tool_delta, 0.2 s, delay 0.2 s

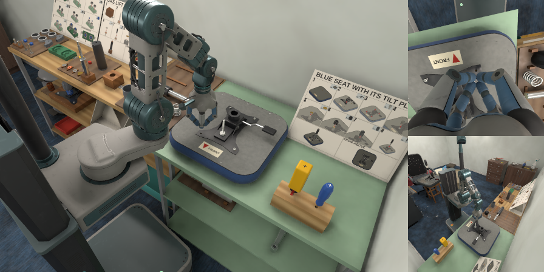R 10 795 836, 0 100 0, 0 0 100, 7, tips 0 -13 157, 14 0 157, 0 13 158, -13 0 157. Base. Camera 921, 2 72 69, 100 -2 0

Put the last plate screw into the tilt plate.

R500500523500500500493t500502499i497500499m500497498r502500499 B500500500
